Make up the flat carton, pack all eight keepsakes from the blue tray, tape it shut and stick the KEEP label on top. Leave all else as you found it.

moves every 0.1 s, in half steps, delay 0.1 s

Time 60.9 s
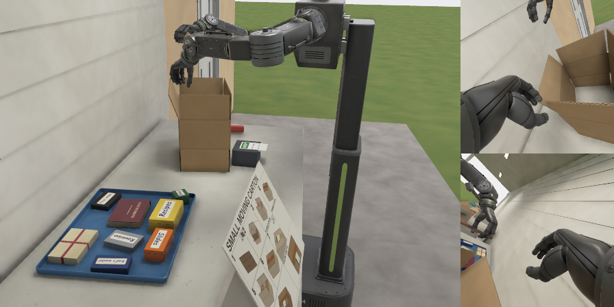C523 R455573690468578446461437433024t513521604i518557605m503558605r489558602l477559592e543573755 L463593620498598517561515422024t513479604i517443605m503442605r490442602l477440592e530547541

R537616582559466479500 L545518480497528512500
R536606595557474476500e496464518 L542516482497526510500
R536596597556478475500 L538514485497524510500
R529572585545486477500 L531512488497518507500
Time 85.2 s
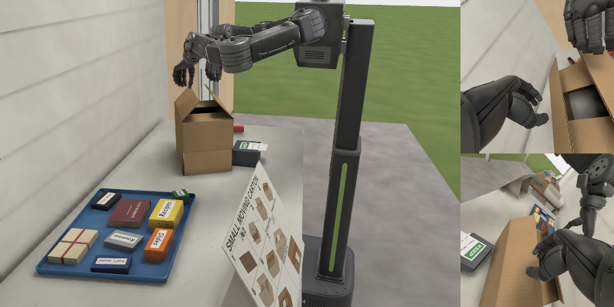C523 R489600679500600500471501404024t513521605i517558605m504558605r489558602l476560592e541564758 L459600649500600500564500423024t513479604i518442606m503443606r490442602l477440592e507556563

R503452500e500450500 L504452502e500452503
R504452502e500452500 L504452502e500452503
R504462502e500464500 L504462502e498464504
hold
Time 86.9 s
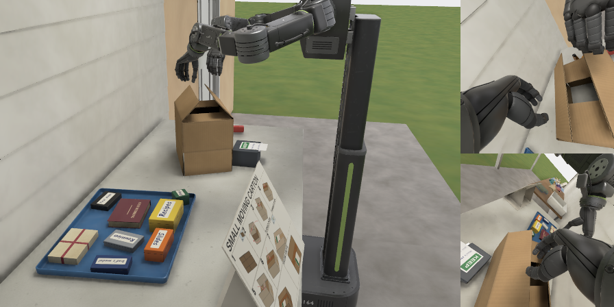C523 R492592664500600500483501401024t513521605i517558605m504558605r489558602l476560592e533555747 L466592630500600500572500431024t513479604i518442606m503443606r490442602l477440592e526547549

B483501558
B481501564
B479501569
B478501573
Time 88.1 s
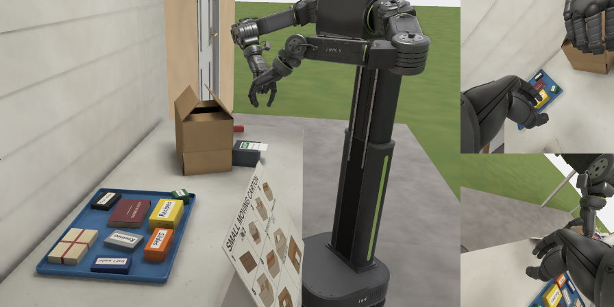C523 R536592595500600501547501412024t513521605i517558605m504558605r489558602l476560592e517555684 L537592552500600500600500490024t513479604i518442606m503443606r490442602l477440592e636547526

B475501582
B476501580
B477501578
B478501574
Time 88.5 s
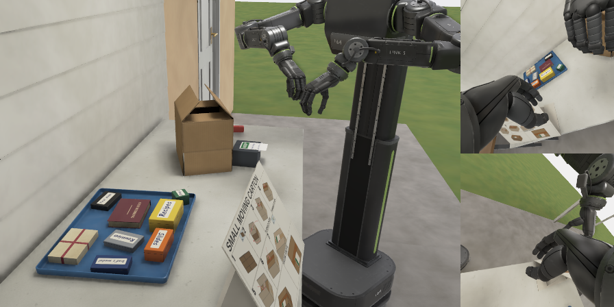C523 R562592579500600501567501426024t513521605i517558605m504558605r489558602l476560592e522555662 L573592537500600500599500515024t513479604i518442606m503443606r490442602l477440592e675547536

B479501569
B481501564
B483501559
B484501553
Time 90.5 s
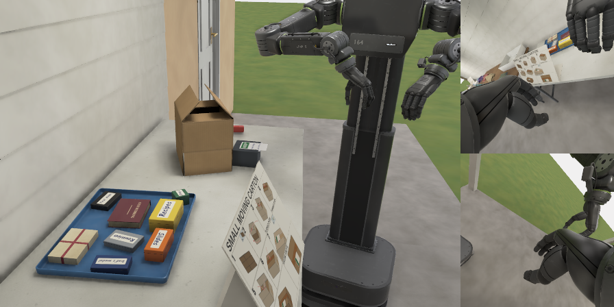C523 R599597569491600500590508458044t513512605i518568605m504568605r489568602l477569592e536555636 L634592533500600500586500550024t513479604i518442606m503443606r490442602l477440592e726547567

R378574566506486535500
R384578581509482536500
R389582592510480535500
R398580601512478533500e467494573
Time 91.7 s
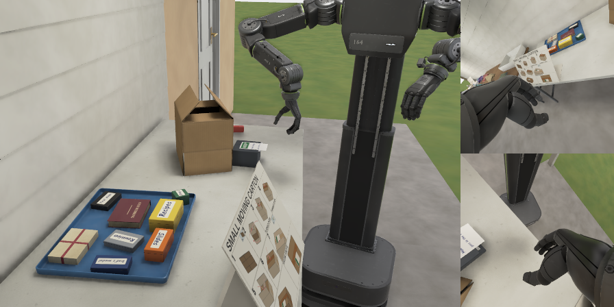C523 R549634621443582505582557503045t513511605i518568605m504569605r489569602l477571591e522553674 L634592534500600500586500550024t513479604i518442606m503443606r490442602l477440592e726547567

R433560642523466518500
R435556643524466517500
R436554644525464514500
R439550648527462513500
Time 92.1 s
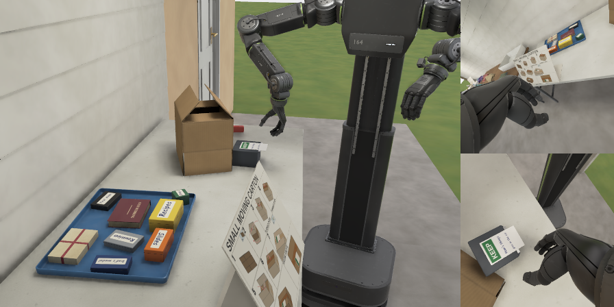C523 R537643644435576503574562527045t513511605i518568605m504569605r489569602l477571591e522552686 L634592534500600500586500550024t513479604i518442606m503443606r490442602l477440592e726547567

R440548649530462511500
R442546653531462509500
R444544654531460509500
R445542656532460507500
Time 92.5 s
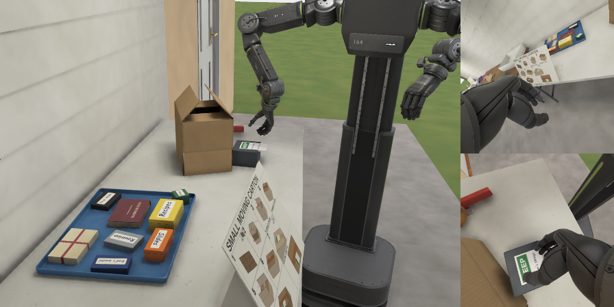C523 R527652669430572500561559552045t513511605i518568605m504569605r489569602l477571591e523550695 L634592534500600500586500550024t513479604i518442606m503443606r490442602l477440592e726547567

R445538656534458505500
R447536656536458501500e504500516
R447534656537456500500e505504514
R447532656539456499500e506514508
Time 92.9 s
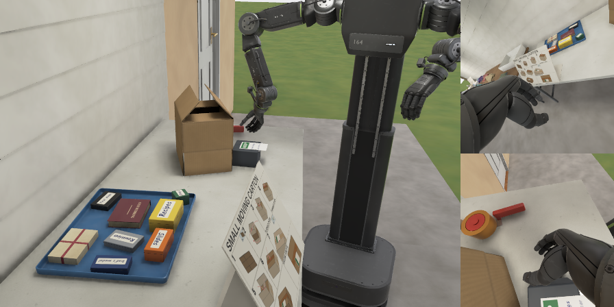C523 R517658694429571497544548576045t513511605i518568605m504569605r489569602l477571591e524549699 L634592534500600500586500550024t513479604i518442606m503443606r490442602l477440592e726547567

R447530656539454496500
R450530657543454494500
R450528657546454492500
R452526653546454489500e521552509
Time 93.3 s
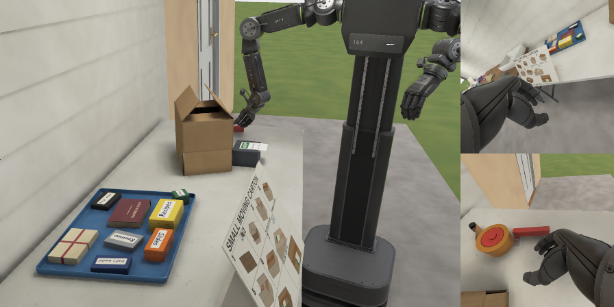C523 R508664720432573495522526594045t513511605i518568605m504569605r489569602l477571591e526554700 L634592534500600500586500550024t513479604i518442606m503443606r490442602l477440592e726547567

R454524644546454489500e527556513
R464518617537464490500
R475514582529474492500
R487506544
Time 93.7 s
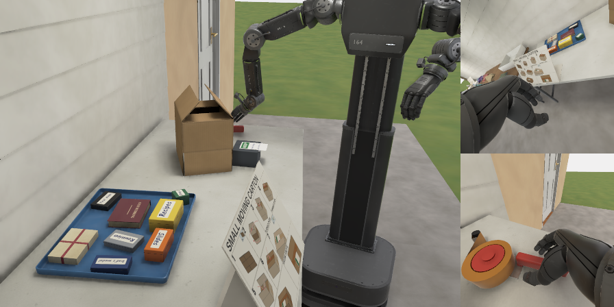C523 R501667741438578498501504600045t513511605i518568605m504569605r489569602l477571591e529563702 L634592534501600500586500550024t513479604i518442606m503443606r490442602l477440592e726547567

R496504518508494497500
hold
hold
hold
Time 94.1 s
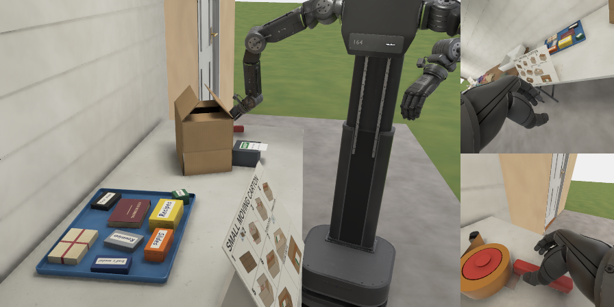C523 R500668743439579499498500600045t513511605i518568605m504569605r489569602l477571591e530564702 L633592534501600500586500550024t513479604i518442606m503443606r490442602l477440592e726547566

hold
hold
hold
R504498499
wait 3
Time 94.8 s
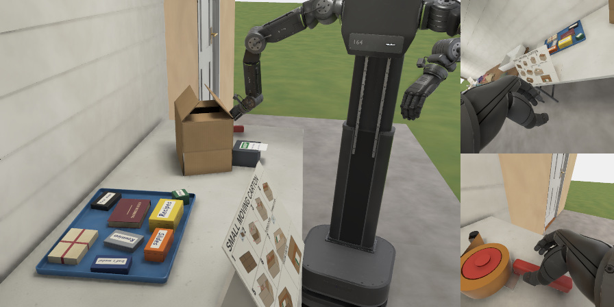C523 R501668743439579499498500600045t513511605i518568605m504569605r489569602l477571591e530564701 L634592534501600500586500550024t513479604i518442606m503443606r490442602l477440592e726547566

R496512501t500501500i500498500m500498500r500498500l500498500
R488526501t500506499i500497500m500499500
R483538500t500501500i500498500m500498500
R481544501
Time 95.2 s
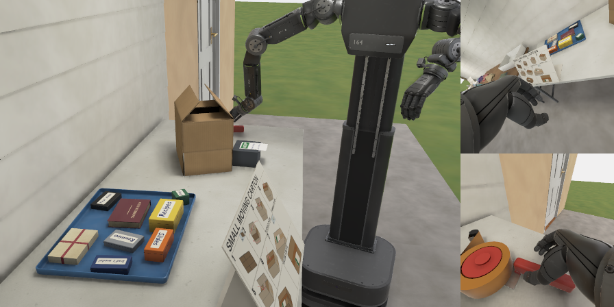C523 R499671743439579499498500600040t513514604i517566605m504567605r489567602l477569591e532568700 L634592534501600500586500550024t513479604i518442606m503443606r490442602l477440592e726547566

R478546501t500498500
R480546500
R482542498
R486536501
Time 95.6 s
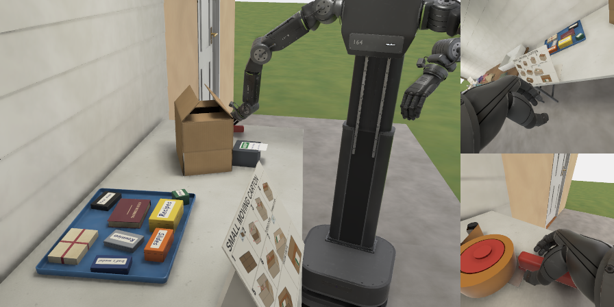C523 R495679743439579499498500600042t513512604i517566605m504567605r489567602l477569591e537577698 L633592534501600500586500550024t513479604i518442606m503443606r490442602l477440592e726547566

R491524501
hold
hold
R502500499t500503500i500497500m500497500r500497500l500496500
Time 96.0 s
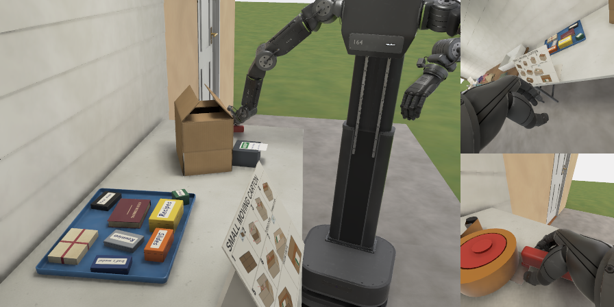C523 R494682743439579499498500600042t513512604i517566605m504567605r489567602l477569591e541581698 L634592534501600500586500550024t513479604i518442606m503443606r490442602l477440592e726547566

Rt500505500i500495500m500495500r500495500l500493500
Rr500494500l500499500
Rt500504500i500495500m500495500r500494500
Rt500504500i500496500m500495500r500494500
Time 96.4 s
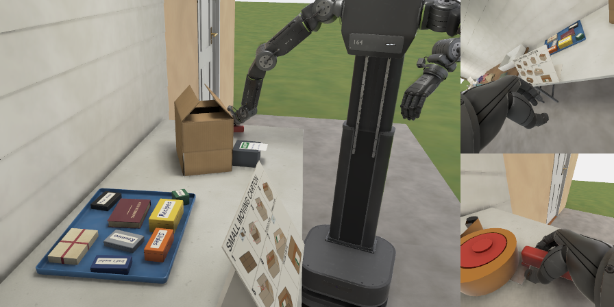C523 R494682743439579499498500600032t513516604i517561605m504561605r489561603l477566591e541581698 L634592534501600500586500550024t513479604i518442606m503443606r490442602l477440592e726547566

Rt500504500i500495500m500495500r500494500
Rt500504500i500496500m500495500r500494500
Rt500504500i500495500m500495500r500494500
Rt500504500i500495500m500495500r500494500
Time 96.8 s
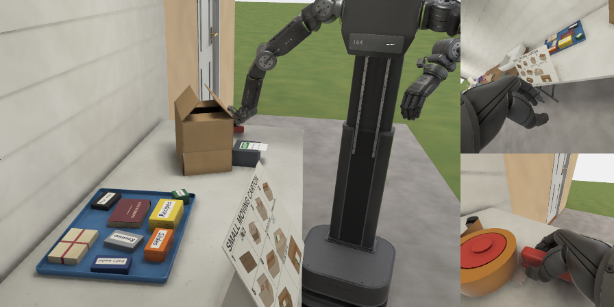C523 R494682743439579499498500600023t513521604i517556605m504556605r489554603l477567591e541581698 L634592534501600500586500550024t513479604i518442606m503443606r490442602l477440592e726547566

Rt500504500i500495500m500495500r500494500
Rt500501500i500499500m499500500r500497499l500498500
Rt501515496i500494498m500497499r500497499
Rt503528489i500487495m500494497l500497500
Rt504537482i499481492m501490495r501495498l500496500
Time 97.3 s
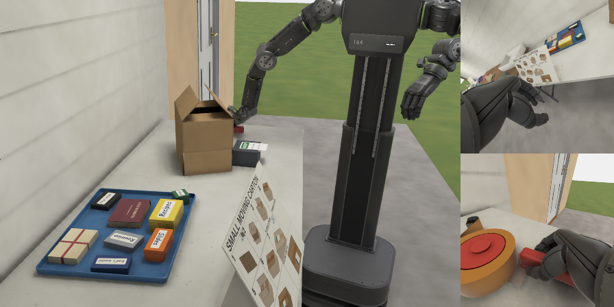C523 R494682743439579499498500600017t513524604i518553605m503553605r489550603l477566591e541581698 L634592534501600500586500550024t513479604i518442606m503443606r490442602l477440592e726547566

Rt504535482
Ri499480491m500488495r501494498l500497500
Rl500497500
hold
Rl500497500
hold
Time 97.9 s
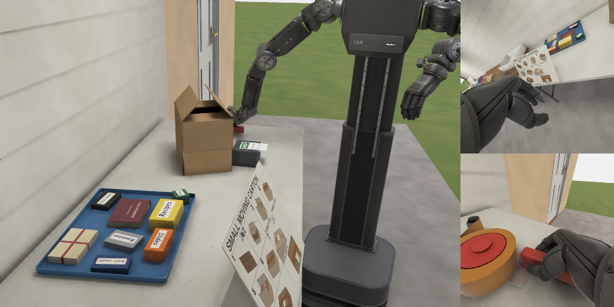C523 R494682743439579499498500600016t513525604i516553605m503553605r489549602l477559591e541582698 L633592534501600500586500550024t513479604i518442606m503443606r490442602l477440592e726547567

hold
R504478505i500480492l500498500
R507456503500502503500e462446515
R517442490500510503500
R535442473498520501500t505535482l501498500
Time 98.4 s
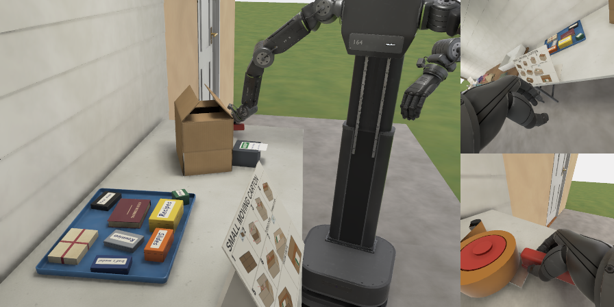C523 R495677743438579500500500600016t512525604i513553605m502553605r489548602l476557591e536575699 L633592534501600500586500550024t513479604i518442606m503443606r490442602l477440592e726547567

R560458447498534501500
R587472425498548501500i504479491
R603486411500556503500
R610492406501562502500
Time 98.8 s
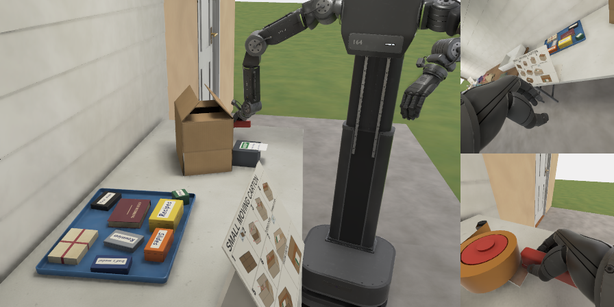C523 R507672733440579514523500597016t513525604i515553605m502553605r489548602l477556591e530566698 L633592534501600500586500550024t513479604i518442606m503443606r490442602l477440592e726547567

R611496405501564502500
R613498406500564500500
R611498405498564501500
R611498405501564502500e502520459
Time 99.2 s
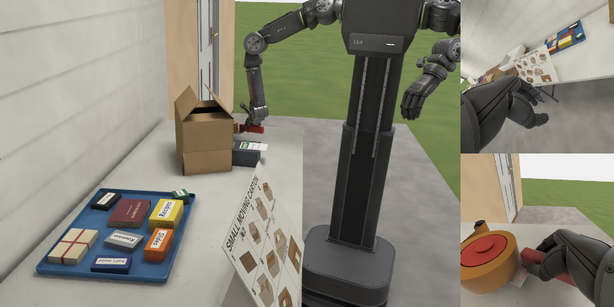C523 R525672718449579534555500583016t512524604i515553605m502553605r489548602l477556591e529567694 L633592534501600500586500550024t513479604i518442606m503443606r490442602l477440592e726547567

R611498405501564502500e504522458
R611498405501562502500e506524461
R609498409501562502500e508524467
R604500412501560502500
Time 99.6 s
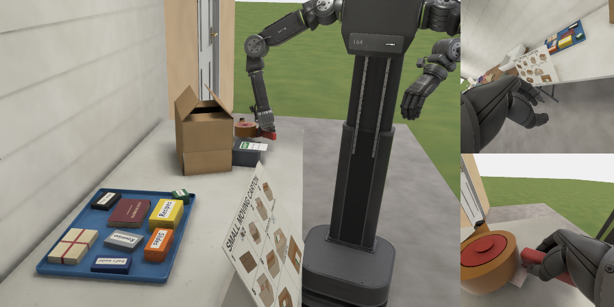C523 R543672703463579549581501559016t512524604i515553605m502553605r489548602l477556591e530570688 L633592534501600500586500550024t513479604i518442606m503443606r490442602l477440592e726547567

R588508427500552500500
R566516445501540502500
R541528468501524502500t503535482r500497499l500499500
R523538484
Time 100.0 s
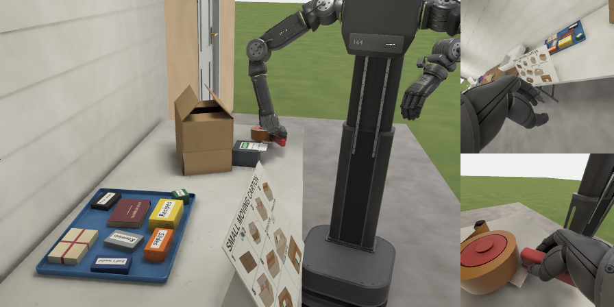C523 R555675693477579557593501537016t512524604i515553605m502553605r489548602l477556591e533575684 L634592534501600500586500550024t513479604i518442606m503443606r490442602l477440592e726547567

R509542496
R506538498
R502526499
hold
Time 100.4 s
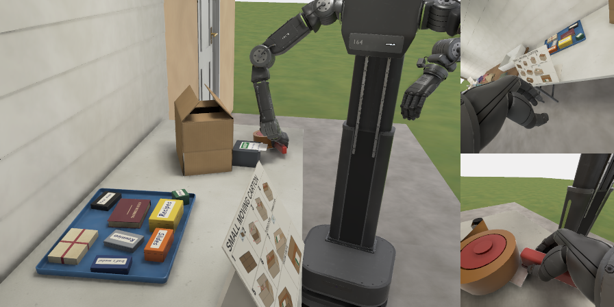C523 R557681692478579558593500536016t512524604i515553605m502553605r489548602l477555591e537580682 L634592534501600500586500550024t513479604i518442606m503443606r490442602l477440592e726547567

hold
Rr500498499l500499500
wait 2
R501500502t501519494i501489497m501494498r501499500
Rt500499500i500499500m500499500r501500500l500501500
Ri500501500m500501500r500501500l500502500
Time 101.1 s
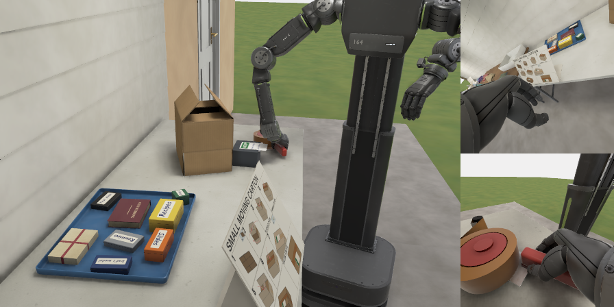C523 R556682692477579558593501536017t512524604i516553605m503553605r489549603l477554591e537581681 L634592534500600500586500550024t513479604i518442606m503443606r490442602l477440592e726547567

Rt500499500i499502500m500502500r500501500l500503500
Rt500499500i500502500m500503500r500502500l500503500
Rt500499500i500503500m500503500r500503500l500503500
Rt500493499i501507500m500507500r500512499l500507500
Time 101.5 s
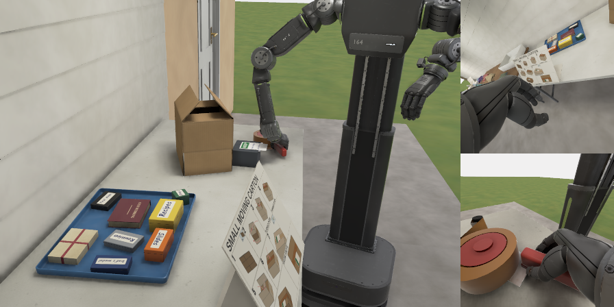C523 R556682693477579557593501536023t512521605i515556605m502556605r489551603l477557591e537581681 L634592534501600500586500550024t513479604i518442606m503443606r490442602l477440592e726547567

Rt500495500i501505500
R501500502500502500500t500497500i502504500m501504500
Rr501503500
R502490496t501496500i501505500m501505500r501506500l500505500
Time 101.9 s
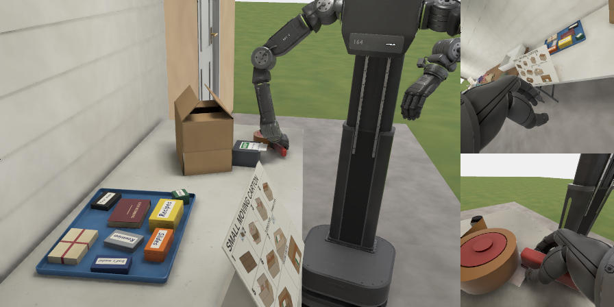C523 R557682693477579558593501535033t512516604i517561605m503561605r489562602l477563591e537581681 L634592534500600500586500550024t513479604i518442606m503443606r490442602l477440592e726547567

R506474488499500498500
R509452481i500504500l500504500
R511436475t500498500m500502500l500502500
R511420475
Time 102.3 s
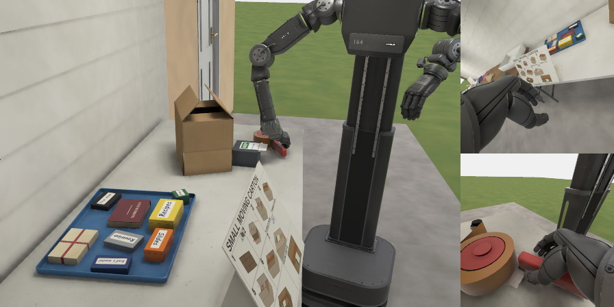C523 R558676690478579557593501535041t513512604i517566605m504566605r490567602l477568591e534576683 L634592534500600500586500550024t513479604i518442606m503443606r490442602l477440592e726547567

R509410479
R506410488
R504424495e473450517
R503446500
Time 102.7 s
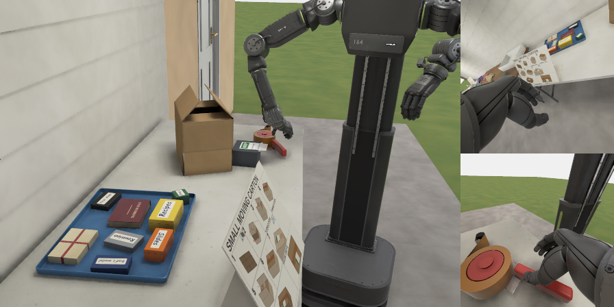C523 R559662687478579557593501536042t513512604i517566605m503567605r490567602l477569592e528567686 L634592534500600500586500550024t513479604i518442606m503443606r490442602l477440592e726547567

hold
hold
R501496502
hold
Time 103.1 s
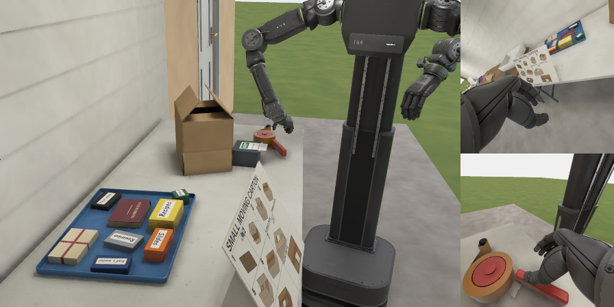C523 R559658687478579557594500535042t513512604i517566605m503567605r490567602l477569592e527565687 L634592534501600500586500550024t513479604i518442606m503443606r490442602l477440592e726547567

hold
B498499498
B493495490
B485489479
B476483468
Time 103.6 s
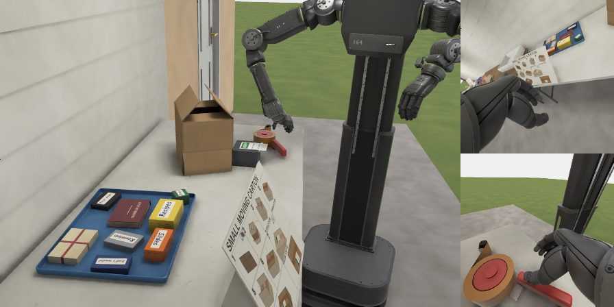C523 R559658692480579558595500533042t513512604i517566605m503567605r490567602l477569592e527565695 L629593536500600500588500548024t513479604i518442606m503443606r490442602l477440592e722547568

R497502510499500498500 B467477458
B460473448
B455469440
B450467434
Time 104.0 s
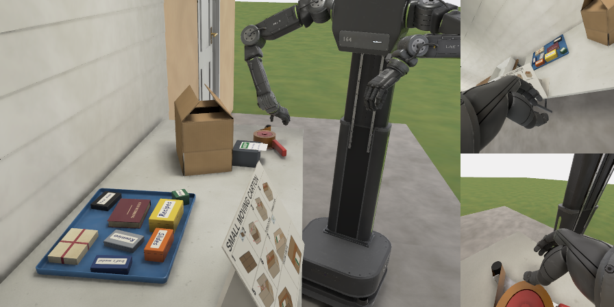C523 R560658726489579560598500518042t513512604i517566605m503567605r490567602l477569592e529565732 L607592562500600500594500534024t513479604i518442606m503443606r490442602l477440592e704547578

B446464429
R503498500 B443463425
B441462423
B441462424
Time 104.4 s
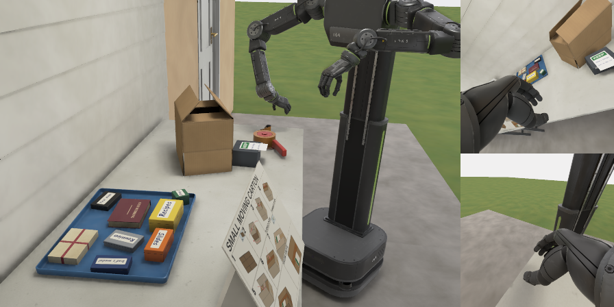C523 R571658772502579561600500497042t513512604i517566605m503567605r490567602l477569592e542565785 L581592602501600500599499513024t513479604i518442606m503443606r490442602l477440592e679547597

B443463426
B446465430
B451468435
B456471442
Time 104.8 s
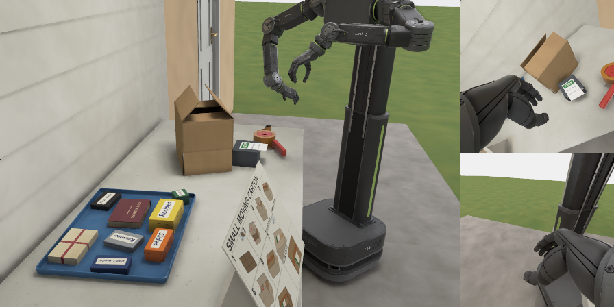C523 R591658815515579559597500476042t513512604i517566605m503567605r490567602l477569592e565565833 L566592646500600499600500492024t513479604i518442606m503443606r490442602l477440592e660547620

B462475450
B470479459
B478484470
B486490481
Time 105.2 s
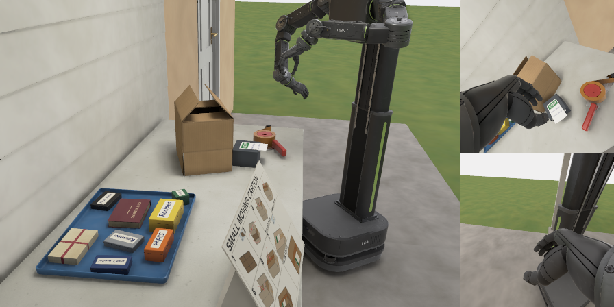C523 R607658837522579557593500464042t513512604i517566605m503567605r490567602l477569592e584565858 L561592674500600499598500480024t513479604i518442606m503443606r490442602l477440592e651547636

B494496492
hold
hold
hold
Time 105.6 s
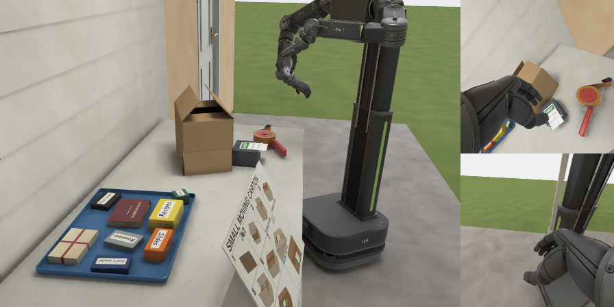C523 R609658839523579557593500463042t513512604i517566605m503567605r490567602l477569592e586565861 L560592675500600500598500478024t513479604i518442606m503443606r490442602l477440592e650547638

hold
hold
hold
hold
